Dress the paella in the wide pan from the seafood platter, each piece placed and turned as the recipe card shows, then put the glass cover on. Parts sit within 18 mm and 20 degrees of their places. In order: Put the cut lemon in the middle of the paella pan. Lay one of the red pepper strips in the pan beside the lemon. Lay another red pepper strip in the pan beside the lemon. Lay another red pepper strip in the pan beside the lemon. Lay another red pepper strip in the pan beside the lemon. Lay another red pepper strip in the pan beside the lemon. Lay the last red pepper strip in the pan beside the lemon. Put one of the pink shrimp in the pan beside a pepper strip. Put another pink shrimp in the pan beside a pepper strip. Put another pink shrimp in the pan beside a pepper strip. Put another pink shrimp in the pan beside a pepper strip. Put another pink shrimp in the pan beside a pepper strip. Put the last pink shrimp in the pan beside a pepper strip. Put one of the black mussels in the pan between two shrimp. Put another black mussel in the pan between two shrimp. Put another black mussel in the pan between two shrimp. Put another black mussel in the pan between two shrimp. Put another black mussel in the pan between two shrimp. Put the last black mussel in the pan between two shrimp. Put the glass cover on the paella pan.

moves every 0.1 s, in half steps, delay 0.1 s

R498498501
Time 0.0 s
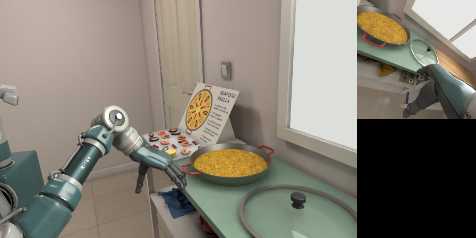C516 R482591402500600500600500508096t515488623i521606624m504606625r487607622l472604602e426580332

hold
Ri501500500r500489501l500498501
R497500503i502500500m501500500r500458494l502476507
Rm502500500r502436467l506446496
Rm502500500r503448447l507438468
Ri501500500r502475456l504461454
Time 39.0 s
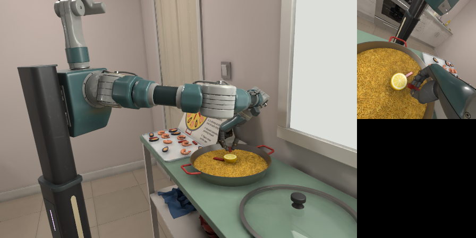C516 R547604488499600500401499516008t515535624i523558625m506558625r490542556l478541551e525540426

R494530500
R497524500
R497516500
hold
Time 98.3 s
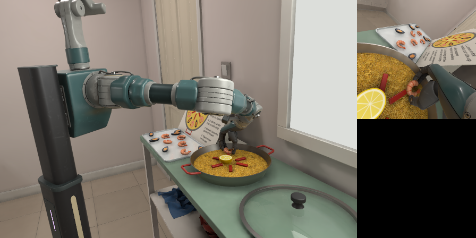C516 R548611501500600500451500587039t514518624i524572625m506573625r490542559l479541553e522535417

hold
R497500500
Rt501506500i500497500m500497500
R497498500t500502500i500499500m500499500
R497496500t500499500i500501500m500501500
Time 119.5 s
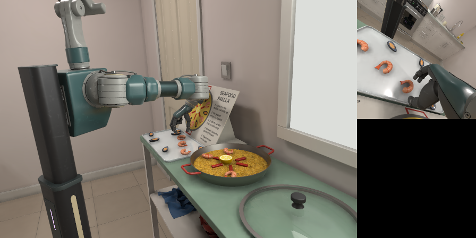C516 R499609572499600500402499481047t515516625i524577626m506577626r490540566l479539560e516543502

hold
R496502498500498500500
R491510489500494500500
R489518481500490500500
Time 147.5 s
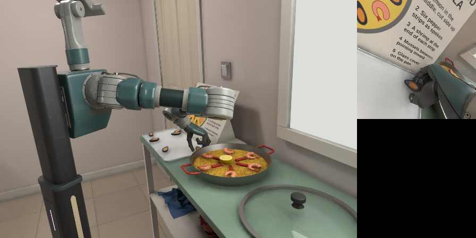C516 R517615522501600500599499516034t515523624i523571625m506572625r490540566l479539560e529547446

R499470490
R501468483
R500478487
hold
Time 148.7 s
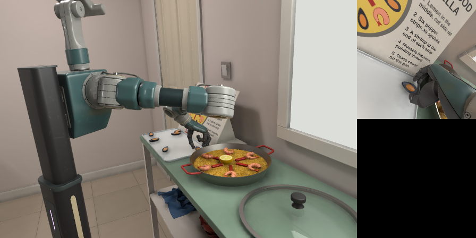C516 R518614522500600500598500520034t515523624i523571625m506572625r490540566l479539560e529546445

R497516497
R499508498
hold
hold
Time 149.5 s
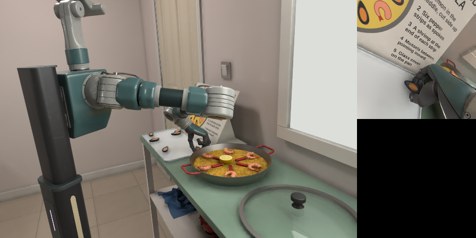C516 R518616522500600501598500520025t515526625i524565626m506566625r490540566l479539560e529547445

Rt501507498i500498499m500499499r500500497l501500497
hold
R496498498t501506499i500497499m500497499r500500497
R496488498r500500497l501500498
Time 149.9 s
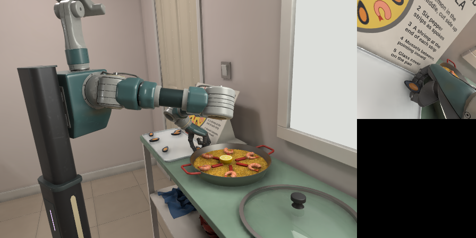C516 R518616522500600500598500520024t515528624i524566625m506567625r490540563l479539557e529547445

R497476500t500506499i499496499l500500498
R497464500
R505458493500492500500r500500497l500500498
R518454482500476500500
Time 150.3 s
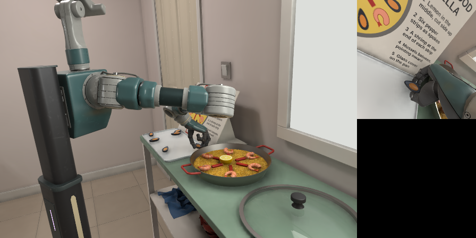C516 R518610522500600500598500522024t515528624i524566625m506567625r490540560l479539555e529544443

R535456464500466500500
R552462447500462500500r500501499l500501499
R563470438500462500500
R570478434502462499500
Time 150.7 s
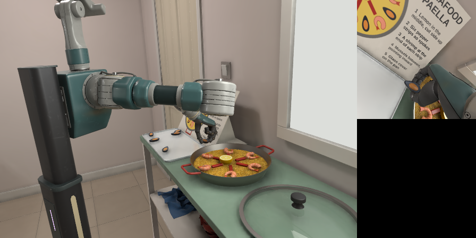C516 R531601510500600500587500549024t514528624i524566625m506567625r490541558l478540553e523537420

R572488433503462500500r500501499l500501499
R572494433501462502500
R572496433500462500500
R573498432500462500500
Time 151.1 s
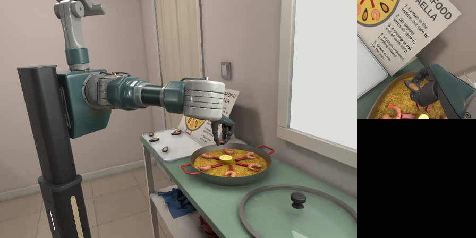C516 R547600495499600500570501572024t514528624i524566625m506567625r490542557l478541552e511533401

R573500432502462499500
R573500432502460499500e477496473
R573502432500460497500e488504486
R570504434502462499500e497506497
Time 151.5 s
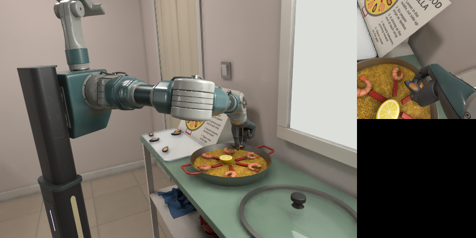C516 R561601482500600500550500587024t514528624i524566625m506567625r490542557l478541552e506532395

R563508441502462499500
R551510451502462499500
R534508469499470498500
R512504487499484498500
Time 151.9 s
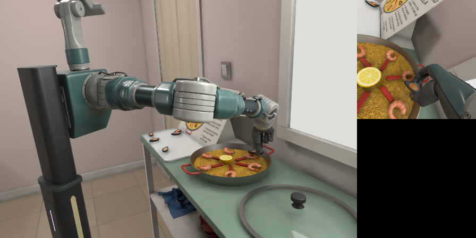C516 R572603472500600501527500596024t514528624i524566625m506567625r490542557l478541552e508533397

hold
hold
hold
R491508502500492500500
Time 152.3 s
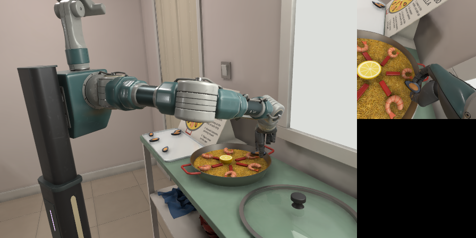C516 R573603471500600500525500597024t514528624i524566625m506567625r490542557l478541552e508533397

R487518500500484500500
R490526501500488500500
R494528500
R494524500
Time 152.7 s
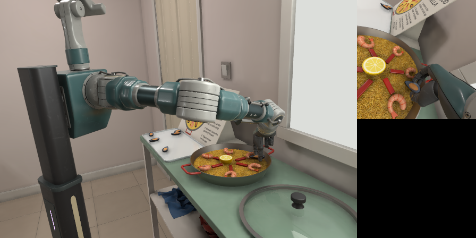C516 R571608471500600500518500598024t514528624i524566625m506567625r490542557l478541552e509534399

R497516500
R497506500
hold
hold
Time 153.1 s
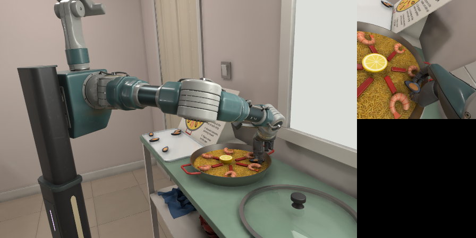C516 R571610471500600500518500598024t514528624i524566625m506567625r490542557l478541552e510534399

R497498500500498500500t501503500i500498500m500499500
R497496500t501500500i500499500m500499500
R496494501t500499500i500501500m500501500
R496490501t500498500i500502500m500502500
R497472500i500503500m500503500
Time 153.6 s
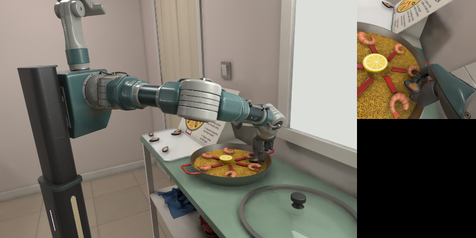C516 R571610471500600500517500599027t515526624i524567625m506568625r490542557l478541552e510534399

R494456502i500502500
R474456519500496500500t500499500m500501500r500500502l500499502
R453468540500490500500t500498500r500500504l500499504
R434480559500488500500r500499503l500499503
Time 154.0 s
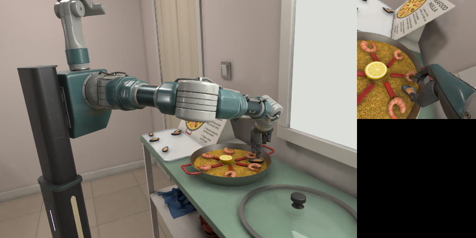C516 R565601477500600500513500599030t515524624i524569625m506570625r490541560l478540555e508533398

R424486568500488500500i500501500r500497504
R416490572500486500500r500498503l500500502
R415494573500486500500r500499503
R416496574500488500500
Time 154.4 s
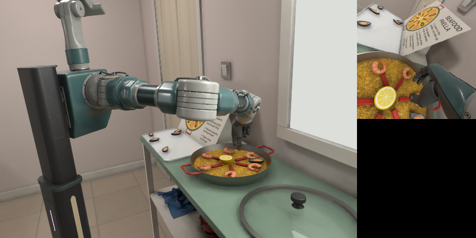C516 R550600490500600500504500600031t515524624i524570625m506570625r490539564l478540557e510533399

R416498574501488502500r500501502l501499503
R413498574501486502500
R415498573500486500500l501500501
R415498573500488500500l500500501
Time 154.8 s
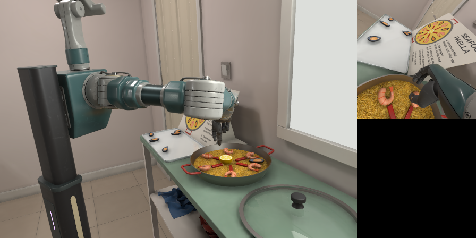C516 R533600506500600500494500600031t515524624i524570625m506570625r491540565l479539559e515534406

R415500573500488500500
R416498574502488499500e535506559
R416498574502488499500e536502567
R415498573501486502500e534502574
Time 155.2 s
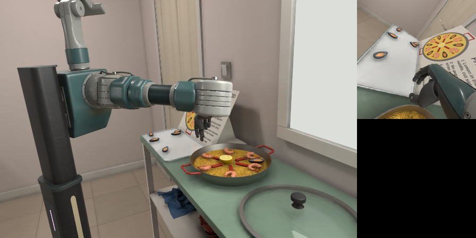C516 R516600523500600500486500599031t515524624i524570625m506570625r490540566l479539560e523536419

R415500573500486500500
R415500573500488500500
R415498573500488500500
R415500573500488500500
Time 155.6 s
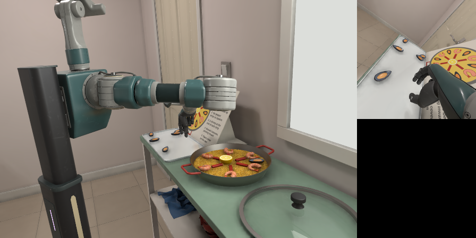C516 R498600538500600500476500597031t515524624i524570625m506570625r490540566l479539560e529538438

R415500573500486500500e512508606
R415504573503486500500e505508604
R418508573503488500500e496512606
R420518569500488500500e489520604
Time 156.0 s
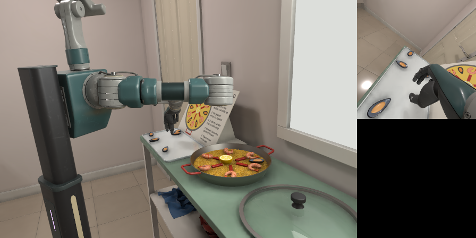C516 R481601554500600500467500594031t515524624i524570625m506570625r490540566l479539560e530540461

R423524566500488500500e484520598
R438534553502488499500
R455538536503488500500
R477526517501492502500
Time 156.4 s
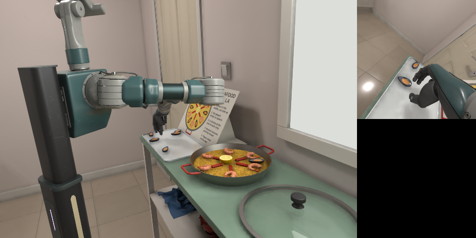C516 R468608566500600500459500591031t515524624i524570625m506570625r490540566l479539560e527544479

hold
hold
R497498500502500499500
hold
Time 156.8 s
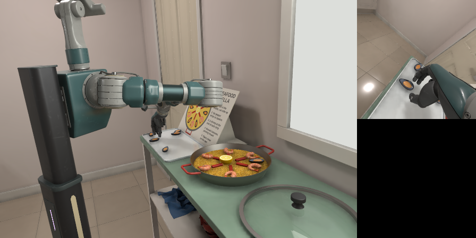C516 R468609567499600500457500590031t515524624i524570625m506570625r490540566l479539560e526545480

hold
R480510501500498500500t500499500i500501500m500502500
R469520503500494500500
R474528504
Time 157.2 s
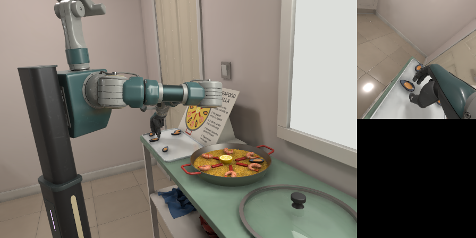C516 R465611567499600500456499590033t514523624i524571625m506571625r490540566l479539560e525547482

R490528501
R496524498
R497516497
R496510498
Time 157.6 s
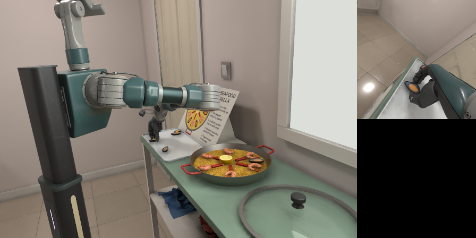C516 R463616567499600500455499589033t514523624i524571625m506571625r490540566l479539560e524550483

hold
Rt501499500
hold
Rt501503500i500497500m500498500
R499502498t501509500i500491500m500492500
Rt501504500i500497500m500497500
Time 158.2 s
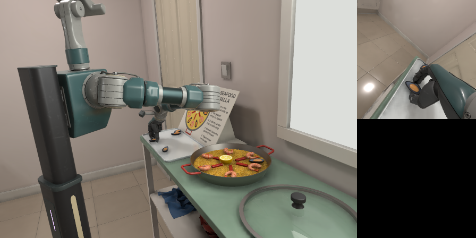C516 R463616567500600500455500589033t514523624i524570626m506571625r490540566l479539560e524550483

Rt501507499i499497499m500498499r500500499l500500498
Rt501508498i499497499m500498499r500500497l501500497
hold
Rr500500497l501501497
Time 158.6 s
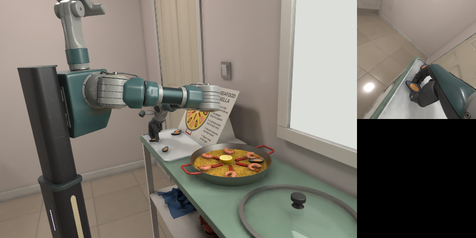C516 R463616567500600500455500589024t515527624i523566625m506567625r491540564l479539558e524550483

R497492500t500506499r500500497
R497482500m500497499l500500498
R498468501r500500497l500500498
R500460497l500500498
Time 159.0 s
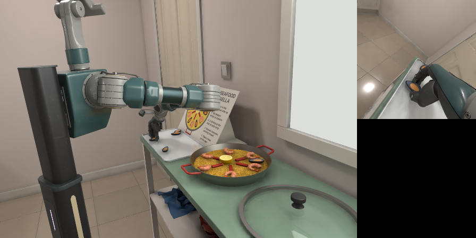C516 R463614568500600500455500589024t515528624i523566625m506567625r491540561l479540555e525548483

R513452484500496500500
R530450467500492500500r499501499l500501498e519456457
R551456446500488500500e524460427
R566466430500488500500e521470405
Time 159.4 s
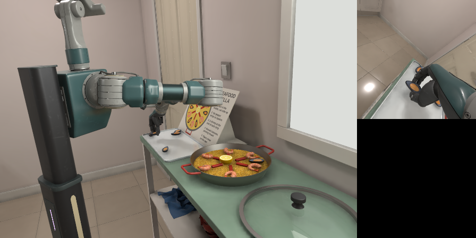C516 R468604563500600501452499588024t515528624i523566625m506567625r490540558l479540553e528541473

R574478423500488500500r500502499
R577486424500488500500
R581494425497488500500
R584500426497490500500
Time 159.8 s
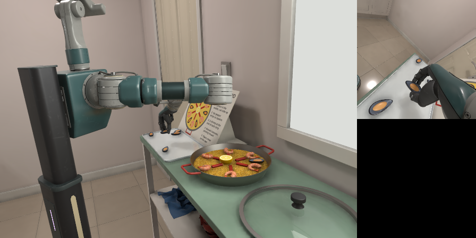C516 R485600547500600501444499583024t515528624i523566625m506567625r490542557l479541552e530538450

R586502429500490500500
R588500430500488500500
R589500434499488498500e485492434
R590500436499488498500e486488446
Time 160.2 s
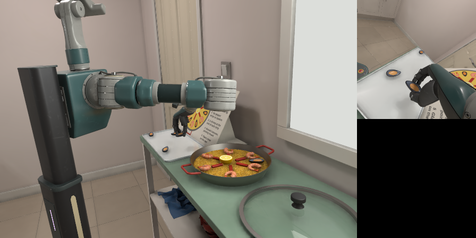C516 R503600531499600501438499578024t515528624i523566625m506567625r490542557l479541552e527538433

R593498439500488500500
R594498441500488500500
R595500442499488498500
R594500443499488498500
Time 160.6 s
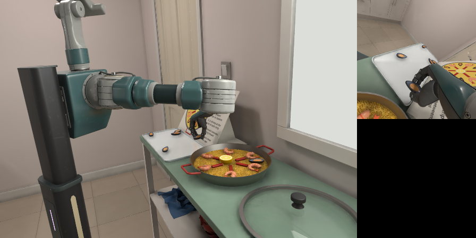C516 R524600518499600501431499573024t515528624i523566625m506567625r490542557l479541552e525537424

R596500446499490498500
R596502446499490498500
R598504448499488498500
R595506451499488498500e511502528
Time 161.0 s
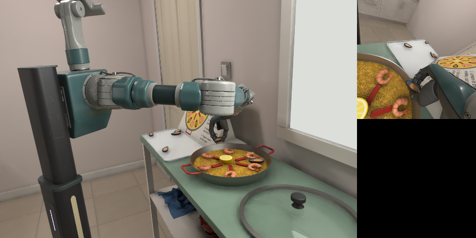C516 R545600506499600501426499567024t515528624i523566625m506567625r490542557l479541552e525538425

R580510458500488500500e513504536
R562512468499490498500e513504536
R533510483499494498500
R509500495
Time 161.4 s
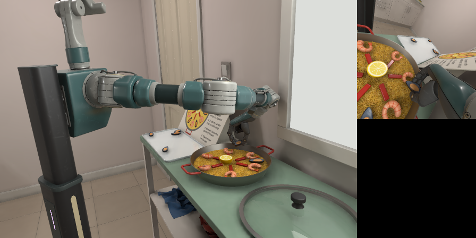C516 R561603498499600500421499561024t515528624i523566625m506567625r490542557l479541552e527538430

hold
R496498498499500498500
R497500500
R497510497
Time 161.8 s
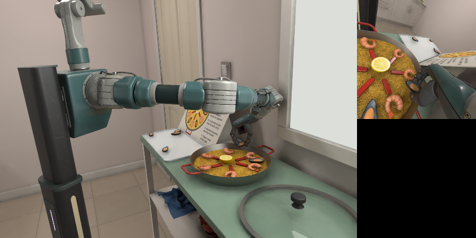C516 R561603497499600500420499561024t515528624i523566625m506567625r490542557l479541552e527538430

R498522494
R498528494
R497528497
R497522500
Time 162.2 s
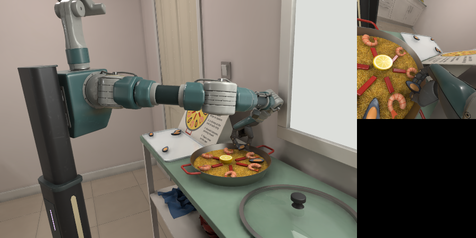C516 R562607496499600500420499561024t515528624i523566625m506567625r490542557l479541552e527540431

R497516500
R496508498
hold
hold
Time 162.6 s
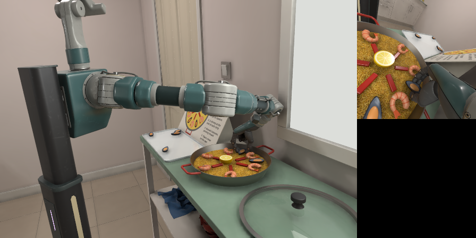C516 R562610496499600500420500561024t515528624i523565625m506567625r490542557l479541552e527541431

hold
R497498500t500503500i500498500m500498500
R497496500t501500500i500499500m500499500
R497494500t500499500i500501500m500501500
R497490500t500498500i500502500m500502500
R497472500t500498500i500503500m500503500
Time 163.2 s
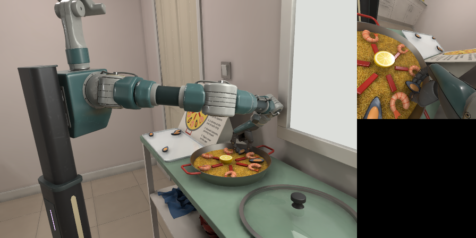C516 R562610496499600500420500561026t515526624i523566626m507567625r490542557l479541552e527540431

R491456502500498500500
R472458511500494500500i500502500m500501500r500499502l500499502
R447470521500490500500r500497504l500499504
R424480531500488500500r500497504l500499503
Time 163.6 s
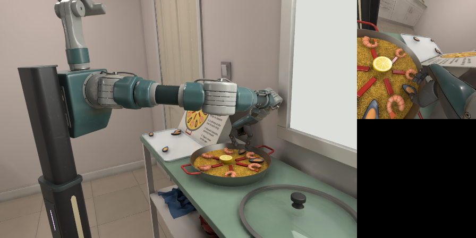C516 R558603498499600500419500558030t515524624i524569626m507570625r490542558l478540553e526538429

R409486536500488500500r500499505
R402490539500488500500l500500502e498494491
R400494541500488500500r500501504e501492502
R402496539501486502500r500500502
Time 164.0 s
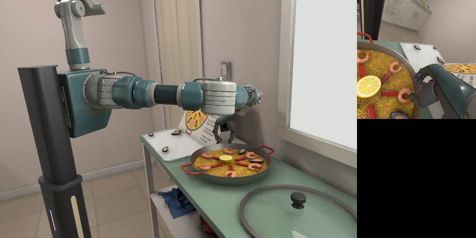C516 R540600506500600500414500551030t515524624i524569626m507570625r490540564l478540556e526537427

R402498539501486502500r500500502l500500502
R400498541500488500500
R400498541500488500500
R399500539501488502500l501500501
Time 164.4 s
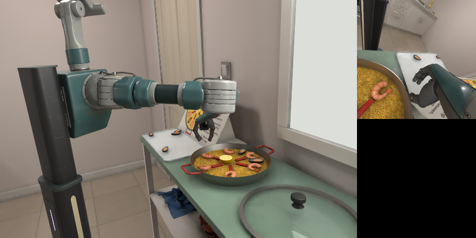C516 R519600515500600500409500542030t515524624i524569626m507570625r490540566l478540558e527538431

R399502539501488502500e510506539
R402504539500488500500e510504549
R405508539500488500500e510508555
R403518538501486502500e508514562
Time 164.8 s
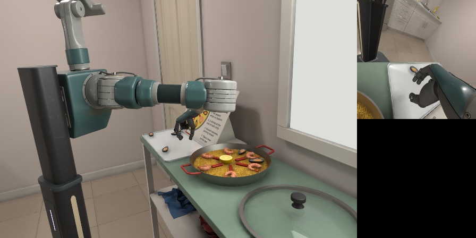C516 R499601523500600500406500534030t515524624i524569626m507570625r490540566l479540559e529539441

R409526536501486502500e507516563
R428532527500488500500
R450536519500490500500
R472524508501494502500
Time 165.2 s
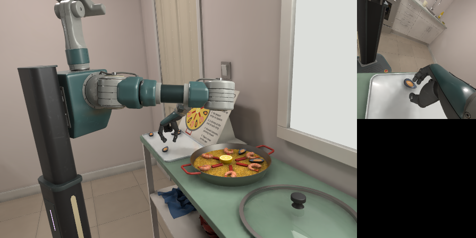C516 R482607530500600499403500524030t515524624i524569626m507570625r490540566l479540559e530543454

R489508502
R497500500
hold
R497500500t500498500i500502500m500502500
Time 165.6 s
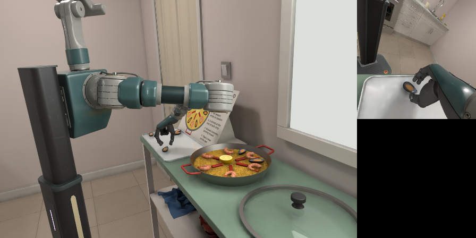C516 R480609531499600500403499523030t515524624i524569626m507570625r490540566l479540559e530544454

R491508489
R486518480500502500500
R489528484
R495530494500502500500
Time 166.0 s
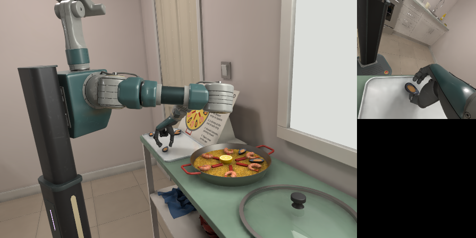C516 R479612529499600500403499524034t515522624i524571626m507572625r490540566l479540559e530545453

R497524500
R497516500
R497508500
hold
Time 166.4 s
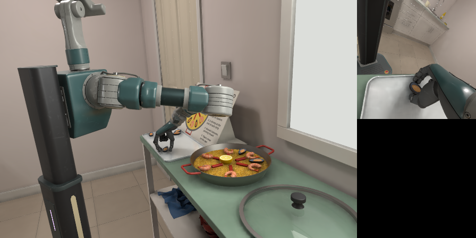C516 R478616529499600500403499524034t515522624i524571626m507572625r490540566l479540559e530547453

hold
Rt500506500i500494500m500495500
Rt500511500m500489500
R496504498500500500500i500494500
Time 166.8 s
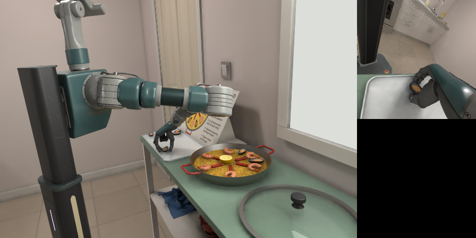C516 R479616529500600500403500524028t515524625i524567626m507567625r490540566l479540559e530547453

Rt500506500i500494500m500495500
Rt500504499i500498500m500499499r500500499
Rt501509497i500497499m499497498r500500497l500500498
R496500498
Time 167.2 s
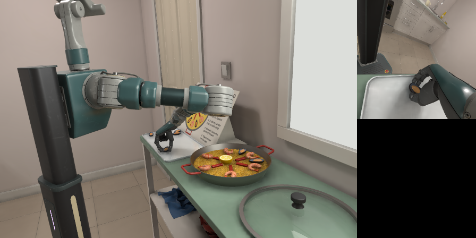C516 R478616529500600500403500524024t515525625i524564626m507565625r490540565l479540559e530547453

R496490498t501511498i499496499m500495499r500500497l500500497
R497476500i499495499r500500497
R497464500m500494498r500500497l501501498e503478495
R502456490500502500500r500500497l501501498
